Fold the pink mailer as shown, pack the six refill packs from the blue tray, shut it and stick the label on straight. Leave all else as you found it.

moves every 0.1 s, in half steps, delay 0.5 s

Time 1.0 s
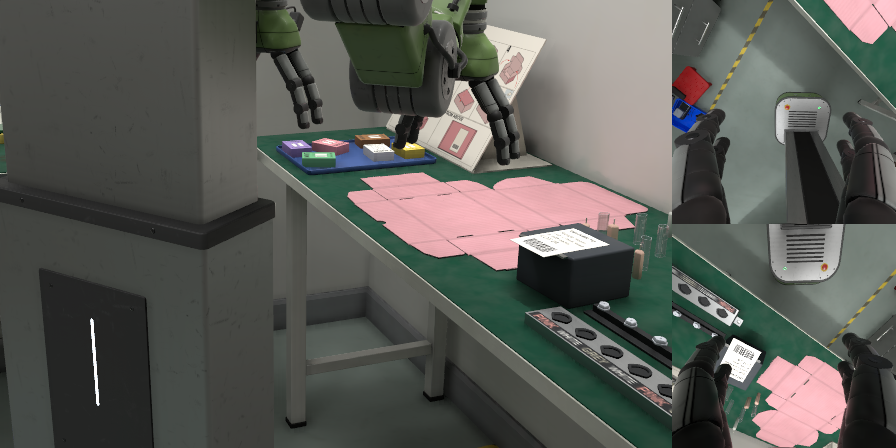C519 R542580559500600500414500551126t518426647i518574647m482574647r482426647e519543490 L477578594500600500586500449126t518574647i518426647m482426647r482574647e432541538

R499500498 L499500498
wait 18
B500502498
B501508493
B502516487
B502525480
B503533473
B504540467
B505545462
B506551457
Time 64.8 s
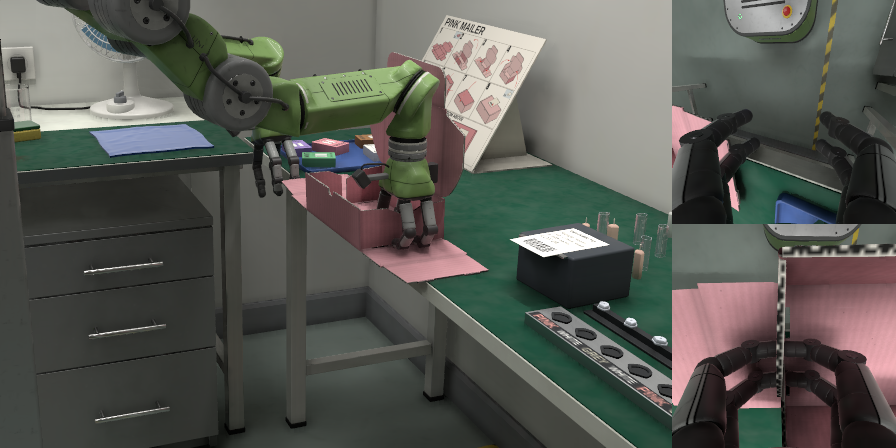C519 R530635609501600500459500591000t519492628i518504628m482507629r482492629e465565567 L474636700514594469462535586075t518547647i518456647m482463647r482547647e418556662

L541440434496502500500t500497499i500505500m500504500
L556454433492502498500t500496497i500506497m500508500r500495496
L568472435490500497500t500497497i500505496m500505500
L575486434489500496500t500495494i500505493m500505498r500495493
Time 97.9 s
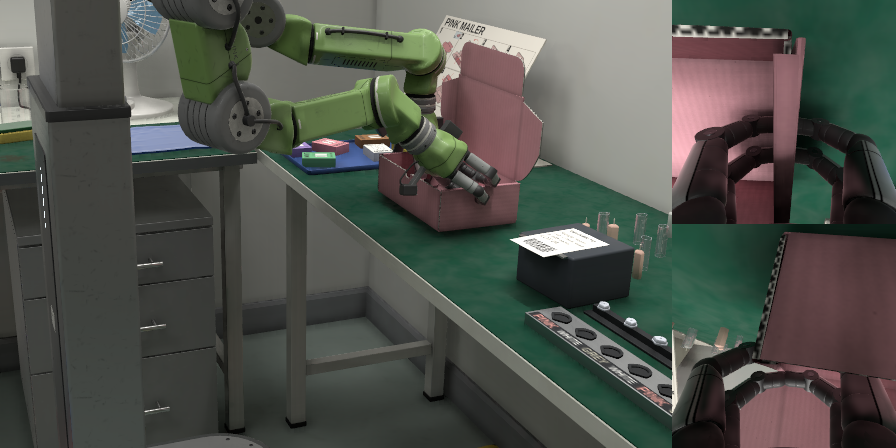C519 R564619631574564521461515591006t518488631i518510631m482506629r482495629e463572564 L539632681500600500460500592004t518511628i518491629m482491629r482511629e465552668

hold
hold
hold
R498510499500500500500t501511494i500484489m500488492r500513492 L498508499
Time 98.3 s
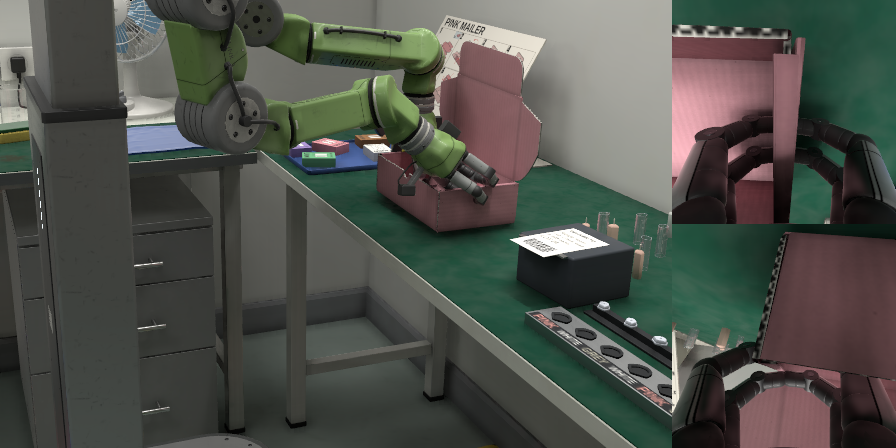C519 R564619632574564521461515591006t518488631i518510631m482506629r482495629e463572564 L539632681500600500460500592004t518511628i518491629m482491629r482511629e466552668

R500520500t501510494i500485490r500512492 L500520500500500500500t500491495i500516490m500516489r500483490
Rt500503498i500494497m500496498r500504498 Lt500497498i500506497m500506497r500494497
R498508499t499499500i500501500m500500501r500500501 Lt500501500i500501500m500500501r500500501
Rt499498500m500501500r500498500 L498500499i500499500m500499500r500501500
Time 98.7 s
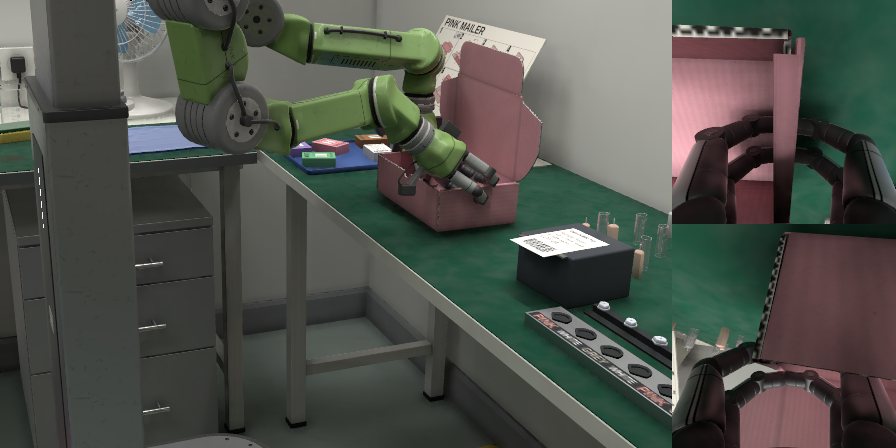C519 R564619631574564521461515591006t518488631i518510631m482506629r482495629e463572564 L539632681500600500460500592004t518511628i518491629m482491629r482511629e465552668

Rt500498500i500503500m500502500 Lt500502500i500498500m500498500r500502500
Rt500498500i500503501r500497501 Lt500502499i500498499m500498499r500502499
Rt500495500i500506500m500507500r500491502 L497500501t500504499i500496499m500496499r500504499
Rt500495500i500505500m500508501r500487504
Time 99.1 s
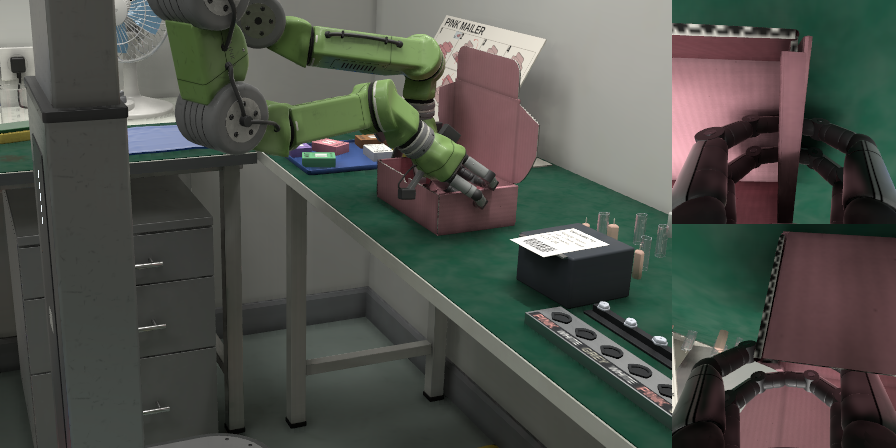C519 R564620632574564521461515591007t518488631i518510630m482506629r482495628e463572564 L539635681500600500460500591005t518512629i518491629m482490630r482511630e466552668

R497506496t500498500r500485505 Lt500501500i500498500m500498500r500502500
Rm500504501r500486505
R497500494r500487505 L498494499
R486466488500500504500t501501500r500489505 L499460497
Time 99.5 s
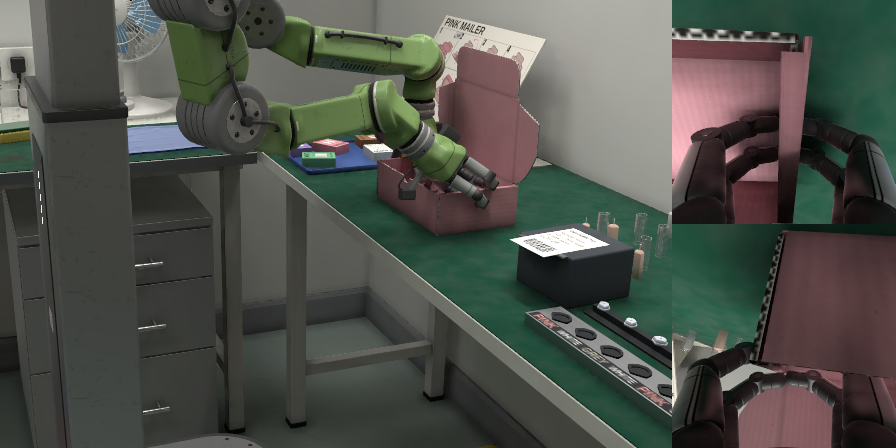C519 R564621632574564521461515591014t518484631i518514631m482509629r482493627e463572564 L539635681500600500460500592011t518515629i518488629m482488629r482514630e466553668

R479422484499502511500m500501500r500501501 L501422498t500501501i500498501m500498501
R481414476494504527500r500506499 L497404501r500501501
R492430473493504542500 L490404506t500501501i500498501m500498501
R501446473491502552500r500504499 L484408516t500501501i500498501
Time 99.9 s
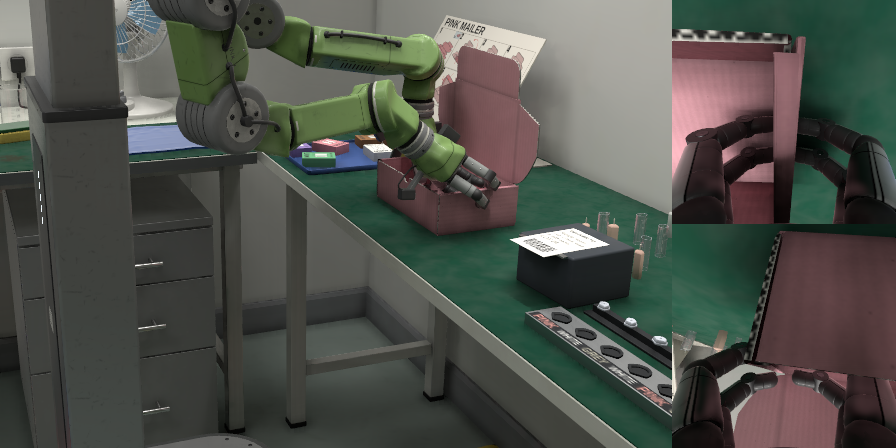C519 R564621631574564521461515591019t518482631i518517631m482516630r482479631e463572564 L539635681500600500460500592014t518516629i518486629m482486629r482516629e466553668

R505454475491504554500 L477414529499502502500
R507458474491504554500 L471418536
R507462474490504551500 L468424537500502500500
R505474482491502532500 L476452523e490488506
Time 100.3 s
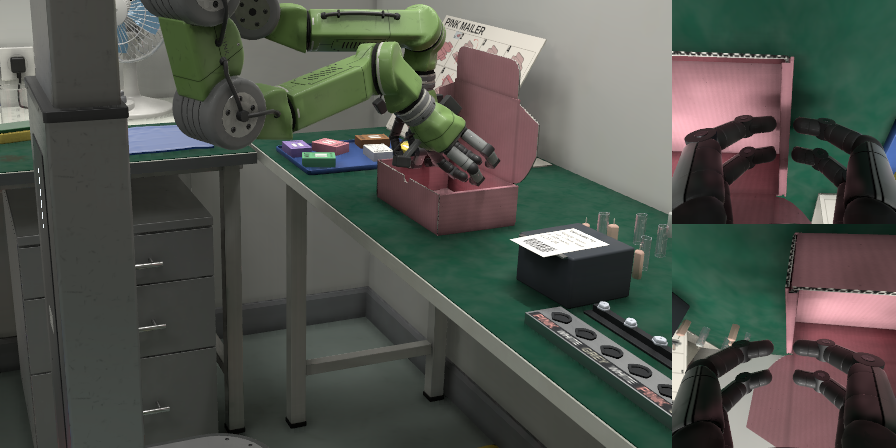C519 R560606627562577518461510591019t519483631i518517631m482517630r482481631e464570566 L538617682501600500460500592016t518517629i518484630m482484630r482517630e463547667

R500486491 Le501500503
R497496496498500503500 L496496500
hold
hold
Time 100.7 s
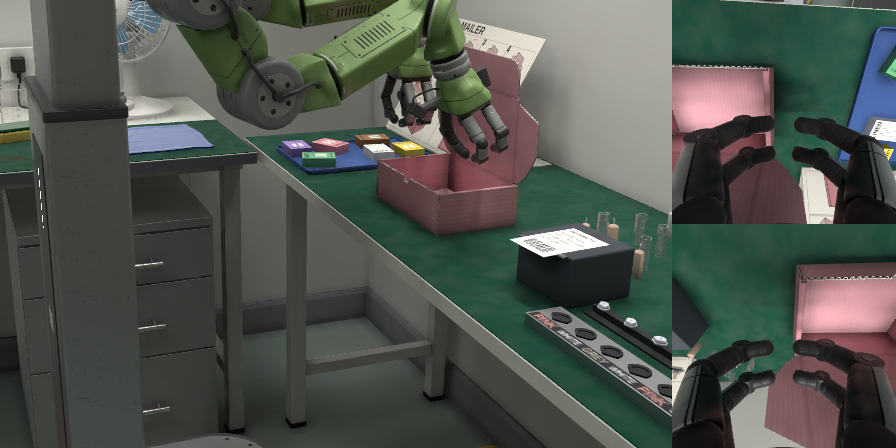C519 R561599622529595512461500592019t519483631i518517631m482517630r482482631e480564576 L533599689501600500461501592018t518517630i518483630m482484630r482517630e458541669

hold
hold
hold
R497496501 L496498500
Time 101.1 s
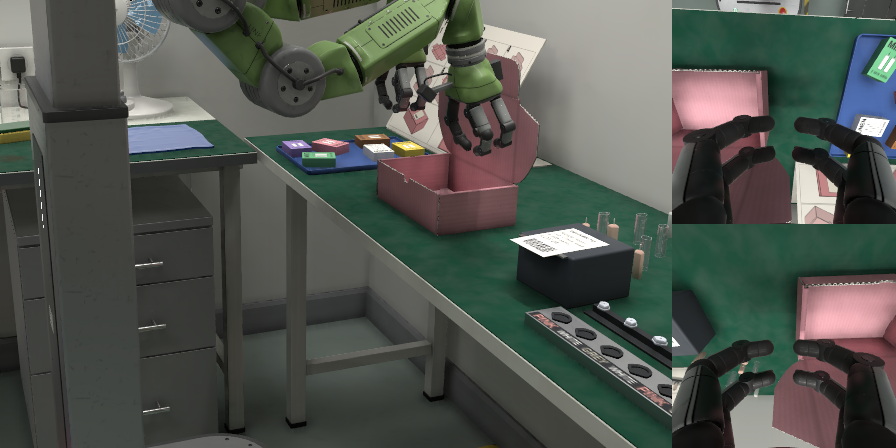C519 R561597620524597510461500592019t519483631i518517631m482517630r482482631e483562578 L532597690501600500461500592018t518517630i518483630m482484630r482517630e458541669

hold
hold
hold
Lt501502503i500498503m500497503r500503503
Lt501514512i500486512m500485512r500514512
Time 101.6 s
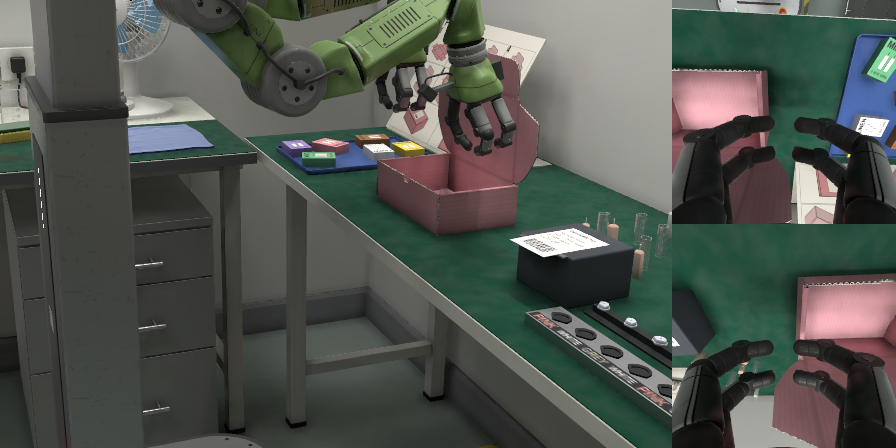C519 R561597621524597510461500592019t519483631i518517631m482517630r482482631e483562578 L532597690501600500461500592018t518517630i518483630m482484630r482517630e457541669

Lt500534518i500466518m500465518r500535518
Lt500547513i500456514m500456514r500544514
Lt500540504i500462505m500462505r500538505
Lt500524498i500474498m500474498r500526498
Lt500510498
hold
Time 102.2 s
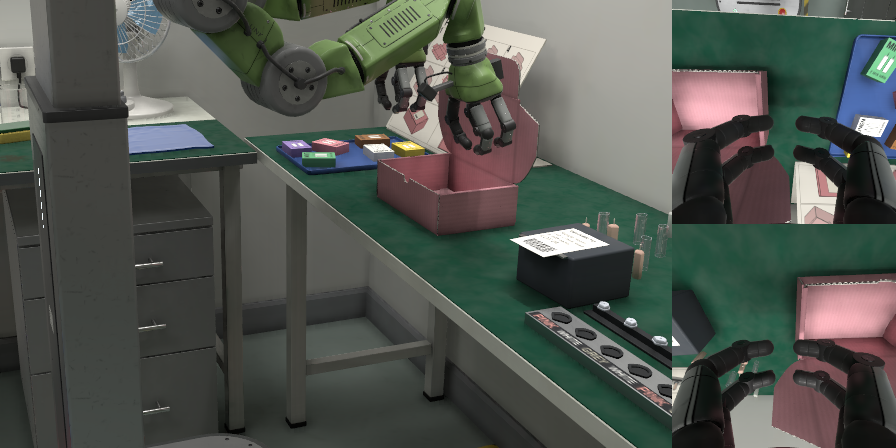C519 R561597621524597510461500592019t519483631i518517631m482517630r482482631e483562578 L532597690501600500461500592034t519525639i518475638m482475638r482525638e457541669

hold
Li500499500m500499500
Rt500498502i500502502m500502502r500498502
Rt500487511i500514511m500514511r500487511
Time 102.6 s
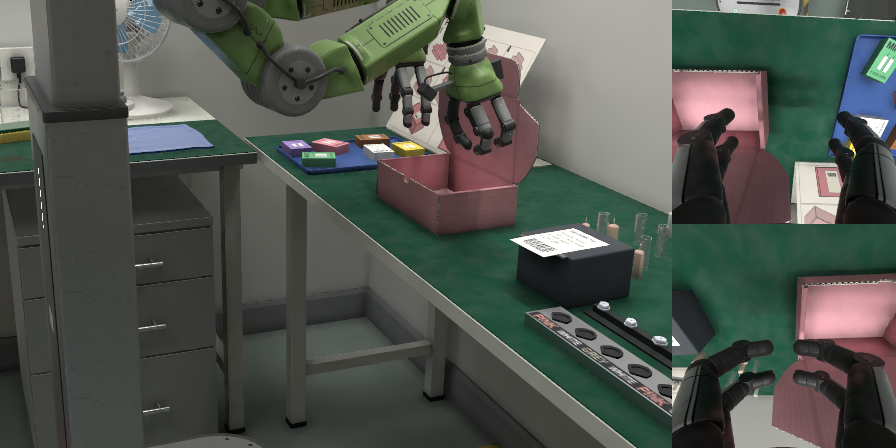C519 R561597621524597510461500592019t519483631i518517631m482517630r482482631e483562578 L532597690501600500461500592126t519572647i518430648m482430647r482570648e457541669

Rt500469517i500535518m500535518r500466518
Rt500454514i500544514m500544514r500456514
Rt499462505i500538505m500539505r500461505
Rt499475499i500526499m500526499r500474498
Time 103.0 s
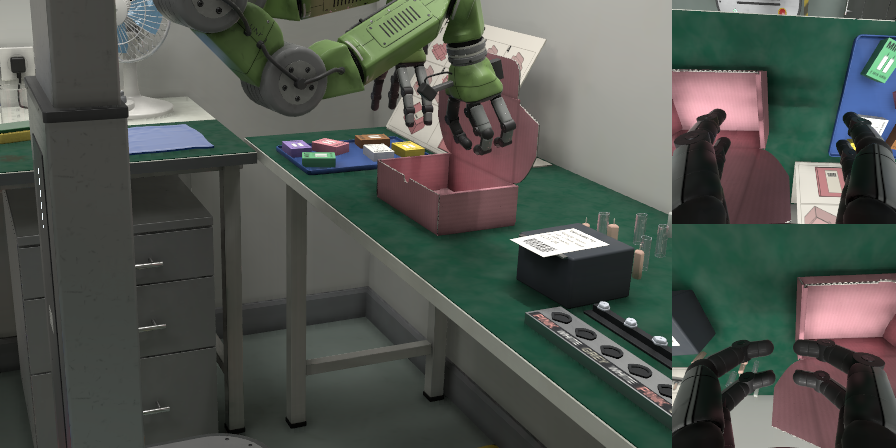C519 R561597621524597510461500592019t519483631i518517631m482517630r482482631e483562578 L532597690501600500461500592126t519574646i518426647m482426646r482574647e457541669

Rt500488498i500514498
Rm500506499
hold
R501498494499500502500t500510500i500495500m500495500r500505500 L493510517t500494500i500505500m500506500r500495500
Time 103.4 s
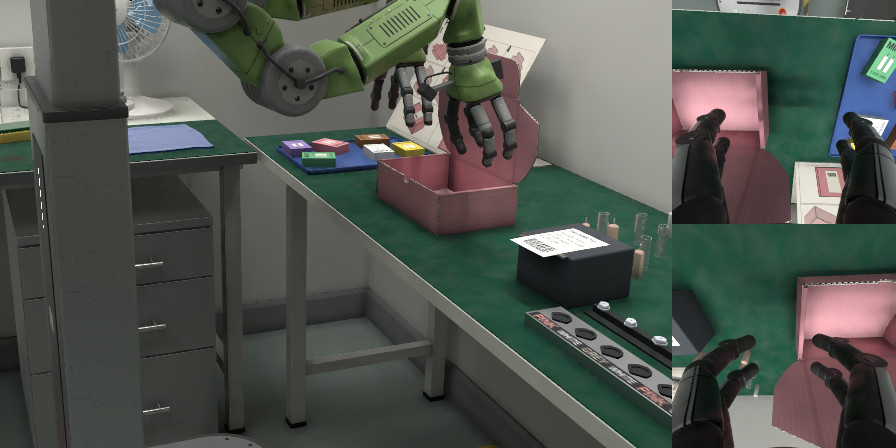C519 R561597621524597510461500592095t519444649i518555649m482555649r482445649e483562578 L532597690501600500461500592126t519574646i518426647m482426646r482574647e457541669

R503496486496500507500t500513500i500489500m500489500r500511500 L484526550t500488500i500511500m500512500r500489500
R508496482497500510500i500489500m500489500r500511500 L473536574500504500500t500488500i500511500m500512500r500489500
R509496480496500511500t500507499i500490499m500490499r500511499 L464534581500512500500t500491500i500510500m500511500r500489500
R510494478494500510500t500505499i500490499m500490499r500511499 L455530578500518500500t500494500i500511500m500511500r500489500
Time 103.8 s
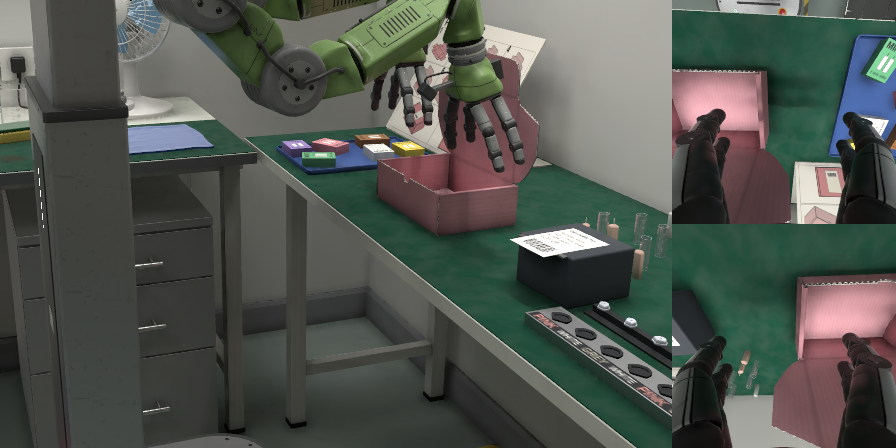C519 R561597621524597510461500592126t519426647i518574647m482574647r482427647e483562578 L532597690501600500461500592126t519574646i518426647m482426646r482574647e457541669

R510494478494500510500t500505500i500489500m500490500r500511500 L445524575503522499500t500495500i500511500m500511500r500489500
R508496477494500510500t500505500i500488500m500488500r500512500 L433520563503524499500t500495500i500510500m500511500r500489500
R508496477496500511500t500507500i500488500m500488500r500513500 L421516548502524501500t500494500i500511500m500511500r500489500
R510494478497500510500t500508500i500488500m500489500r500512500 L413518534502522501500t500493500i500511500m500511500r500489500
